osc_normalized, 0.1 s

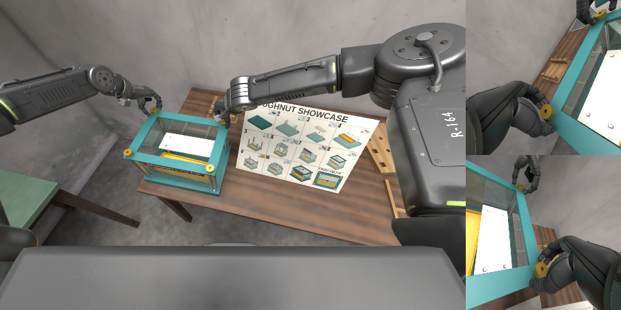R 543 34 207, -1 -2 -100, 84 54 -2, 33, tips 14 15 105, 19 61 106, 5 60 105, -8 35 48, -18 35 44. L 602 298 206, -1 2 -100, -80 60 2, 33, tips 12 -17 105, 21 -62 106, 5 -63 106, -9 -34 49, -18 -34 44. Base. Head 0 58. Camera 123 2 670, 52 0 -85, 0 -100 0

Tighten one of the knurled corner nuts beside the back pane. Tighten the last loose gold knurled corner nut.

[0.009, 0.002, 0.005, -0.007, 0.001, 0.226, 0.12, -0.002, 0.006, 0.000, 0.000, 0.000, 0.000, 0.000, -0.012, 0.003, 0.000, -0.002, 0.026, -0.007, 0.003, 0.000, 0.002, -0.001, 0.002, -0.004, -0.005, 0.246, 0.14, -0.001, -0.007, 0.000, 0.000, 0.000, 0.000, 0.000, 0.000, 0.000, 0.000, 0.000, 0.000, -0.001, -0.004, 0.006, 0.000, 0.000, 0.000, 0.000, 0.000]
